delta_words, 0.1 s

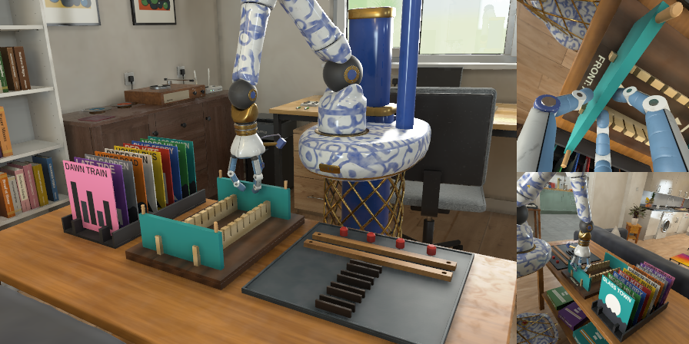R -35 399 1156, 4 100 4, -54 6 -84, 30, tips 0 -23 146, 20 11 147, -20 12 147. Base. Camera 502, -1 30 95, 100 4 0

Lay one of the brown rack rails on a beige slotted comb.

R right 9 up 37 near 9 tipaway 0 open 4t500498500i501501500m499500500 B500500500
